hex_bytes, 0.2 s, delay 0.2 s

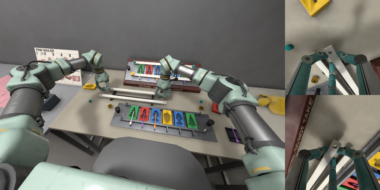R 136 497 469, 0 100 0, -16 0 -99, 26, tips 0 -23 146, 16 11 145, -17 11 145. L -278 497 534, 0 100 0, 15 0 99, 26, tips 0 23 146, 16 -11 146, -17 -11 145. Base. Camera 541, 0 73 68, 100 0 0

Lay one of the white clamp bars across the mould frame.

800800800800800800EBA800800800800800800800800800801808801800800800EE1800800800800800800800800800800800800
